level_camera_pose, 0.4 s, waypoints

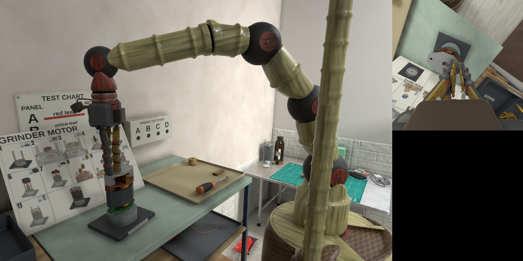R -236 248 631, 0 100 0, -10 0 -100, 8. Camera 440, 0 22 97, 100 0 0
R441562408500600500490500400008

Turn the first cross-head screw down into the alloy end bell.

R441562407500600500440500420000
